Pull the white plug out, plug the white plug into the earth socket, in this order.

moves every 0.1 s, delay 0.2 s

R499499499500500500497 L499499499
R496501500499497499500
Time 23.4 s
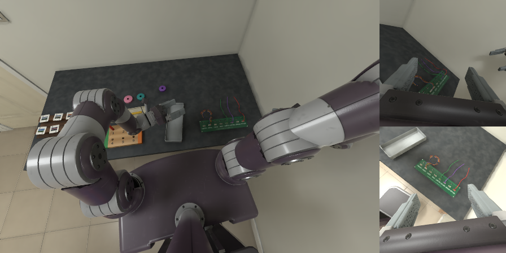C565 R579639324461574555558472577094e570536284 L486652352586507551549459423094e438583304

R492504502498493498494
R486508505497487496500
R480511508495480493493
R477514509495475491500
R475516510495473491493
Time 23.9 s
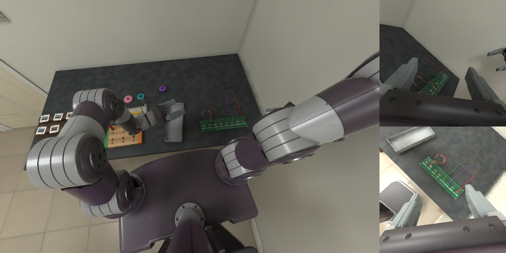C565 R575642326457578546544473586078e569536287 L486652352586507551549459423094e438583304

R475516510496472491500
R476516509497471490492
R477517509498470490500
R477517510499471490493
R478518511500471490500
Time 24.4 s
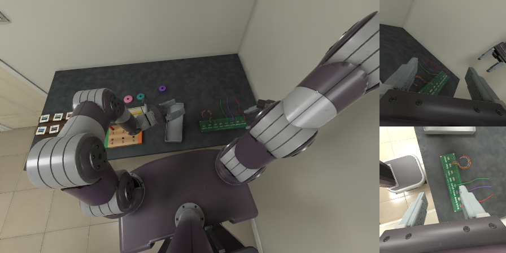C565 R562651332456589515489478597063e565538300 L486652352586507551549459423094e438583304

R478519511500471490492
R478519512501471491500
R479520512503471491491
R478523513504470491500
R478524514504471492493
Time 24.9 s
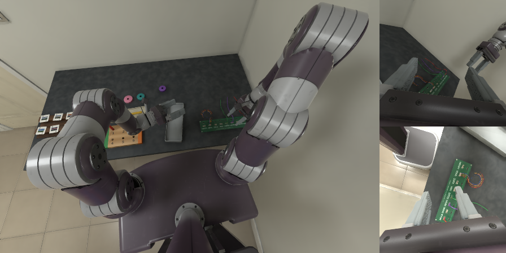C565 R550662339471596494435486575040e557543316 L486652352586507551549459423094e438583304

R478526515505471493500
R478529515506470493500
R478533515507471493500
R479538516507472494500
R483539513507475496500
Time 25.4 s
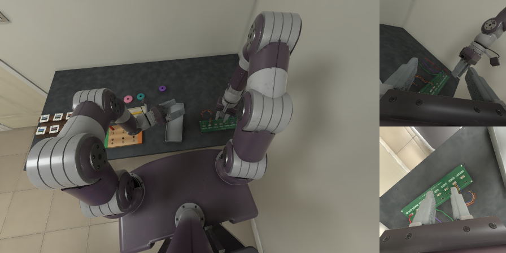C565 R537678347491599491404494527032e543553331 L486652352586507551549459423094e438583304

R488537509506479498500
R494529505505485499500
R498519502503492499500
R500509500502497499500
R500503500501499500500
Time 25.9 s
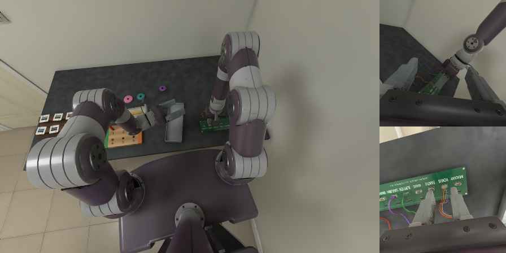C565 R530697353499600499401499488032e532570342 L486653352586507551549459423094e438583304

hold
hold
hold
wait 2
R501498498
hold
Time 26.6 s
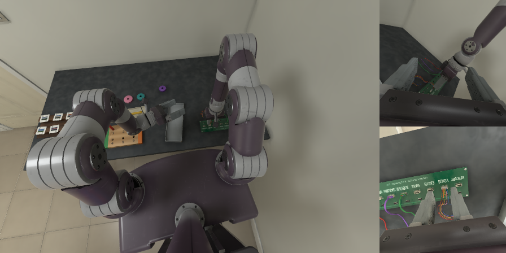C565 R530699353500600500401500486032e531573344 L486652352586507551549459423094e438583304

hold
R499501500
R498508501
R496515503500500500495
R496518503
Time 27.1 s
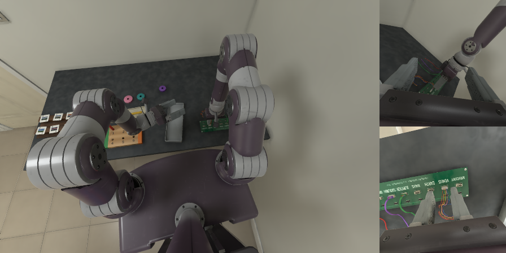C565 R530699353500600500401500486032e531573344 L486652352586507551549459423094e438583304

R498518502
R499515501
R500510499501500500494
R500506499
R500504499
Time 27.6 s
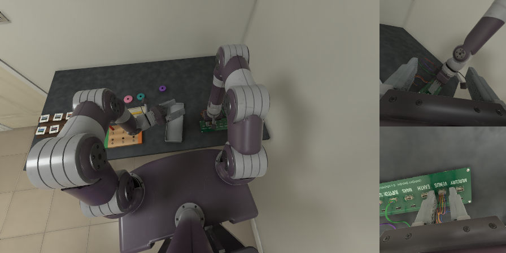C565 R529709354500600499401500486021e530582346 L486652352586507551549459423094e438583304

R500501500
hold
hold
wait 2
R500499499500500500487
hold
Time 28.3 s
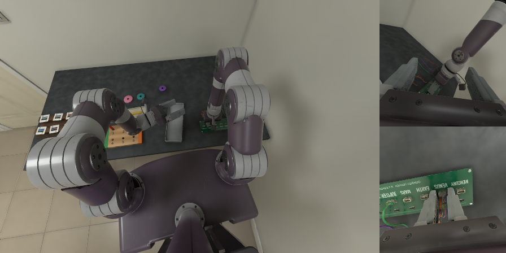C565 R529710355500600500401500486021e530584346 L486652352586507551549459423094e438583304

hold
hold
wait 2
R499497499
R499494499
R499491499
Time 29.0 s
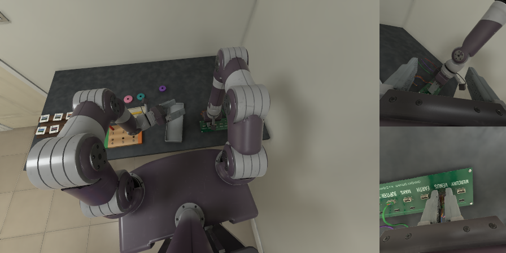C565 R529710355500600500401500486014e530584346 L486652352586507551549459423094e438583304

R499488499
hold
hold
L500500500
R501499499
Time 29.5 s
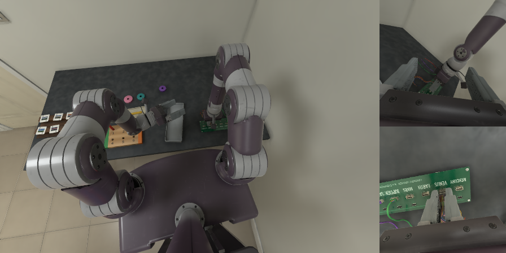C565 R529707355500600500401500486014e530581346 L486652352586507551549459423094e438583304

hold
hold
R508497500
R517496501
R520498502
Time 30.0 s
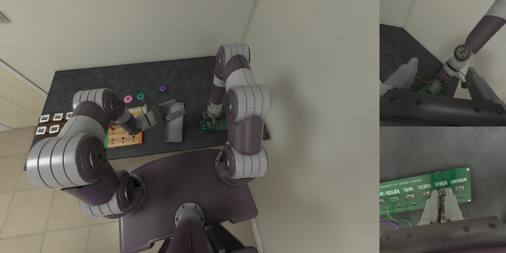C565 R529707355500600500401500486014e530581346 L486653352586507551549459423094e438583304

R518501501
R511504499
R503506498
R500504498
hold
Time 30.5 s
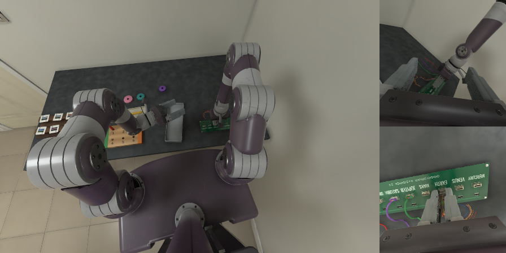C565 R538707356500600500401500486014e538581347 L486653352586507551549459423094e438583304

hold
hold
R500500500
R500501500
R500502499
R500503499
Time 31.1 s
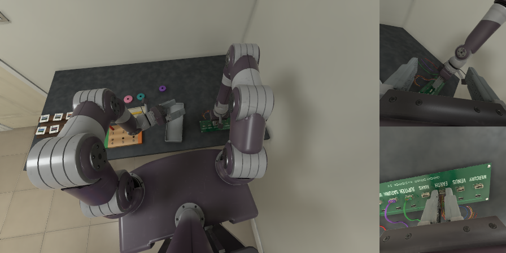C565 R538708356500600500401500486014e538582348 L486653352586507551549459423094e438583304

R500504499
R500505499
R500506499
R500507499
R500508499
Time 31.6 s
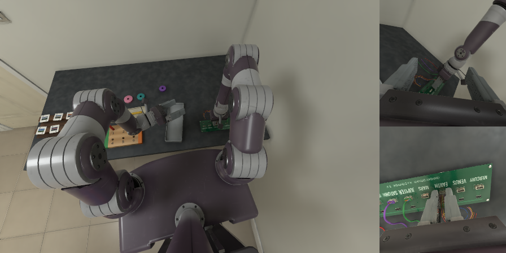C565 R538709357500600500401500486014e538583348 L486653352586507551549459423094e438583304

Re499507495
R500500500
hold
hold
hold
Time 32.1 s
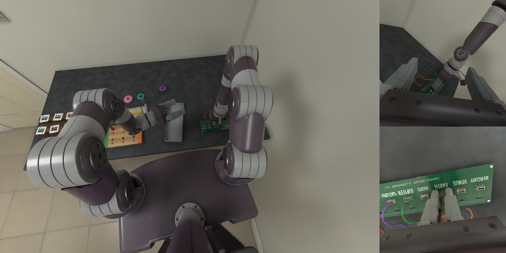C565 R538710356500600500401500486014e538584348 L486653352586507551549459423094e438583304

hold
hold
R500499500
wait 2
R500499500501500500510
R500499500501500500505
R500499499500500500500
hold
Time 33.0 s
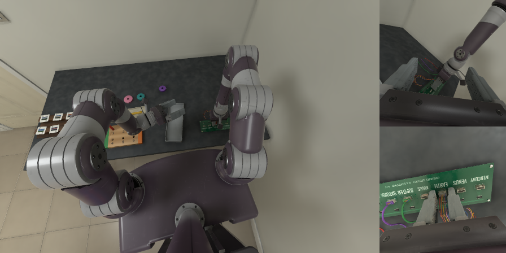C565 R538710357500600500401500486024e538584348 L486653352586507551549459423094e438583304

R500498499
R500496499
R500496499
hold
hold
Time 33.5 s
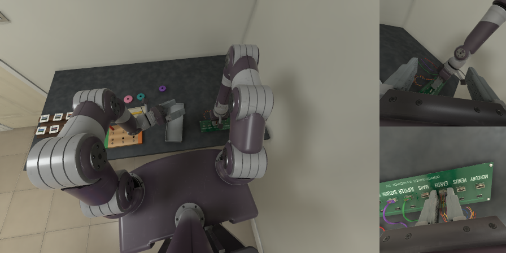C565 R538709357500600500401500486019e538583348 L486653352586507551549459423094e438583304

R500499498500500500492
hold
hold
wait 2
R500501499
R500504499
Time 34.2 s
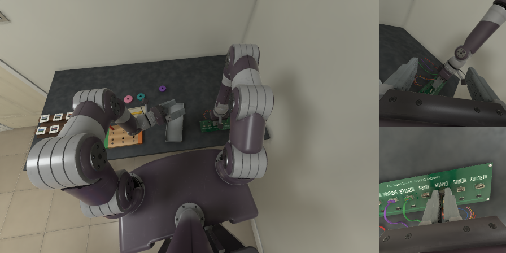C565 R538709356500600500401500486011e538583348 L486653352586507551549459423094e438583304

R500505499
R500505499
R500505499
hold
hold
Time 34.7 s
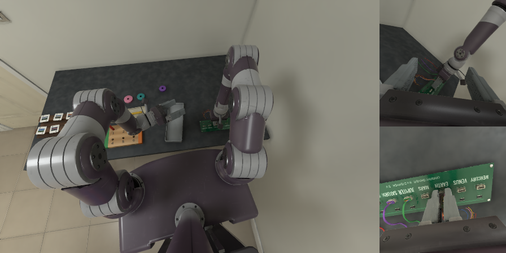C565 R538710357500600500401500486012e539584349 L486653352586507551549459423094e438583305

hold
R500499499
R500492499500500500511
R500485499
R500480499500500500538
R499472499
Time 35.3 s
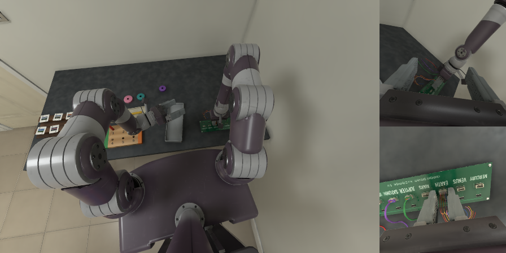C565 R538708356500600500401500486023e538582347 L486653352586507551549459423094e438583304

R499467499
R500470500
R500477500
R500487500
hold
